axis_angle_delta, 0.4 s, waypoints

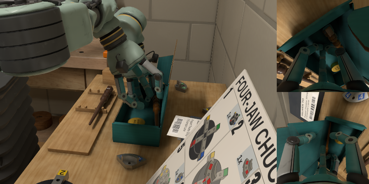R 570 -80 108, 52 -11 -85, -71 49 -50, 44, tips 0 -31 147, 26 15 146, -25 15 146. L 564 60 17, 17 -10 -98, 96 -18 19, 0, tips 0 6 148, 7 -3 145, -5 -4 145. Camera 519 -728 430, 3 90 -43, 100 -3 2

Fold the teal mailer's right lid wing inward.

right position: -0.6 0.0 -0.1; rotation: -0.21 0.74 0.64 0.8; gripper: 4.6; thumb: 0.0 -0.3 0.1; index: 0.0 0.0 0.0; middle: 0.0 0.0 0.0
left position: 0.0 0.2 -1.5; rotation: 0.57 0.79 0.21 0.7; gripper: 1.5; thumb: 0.0 -2.3 -1.6; index: -2.3 1.3 -1.8; middle: 2.4 1.4 -1.9
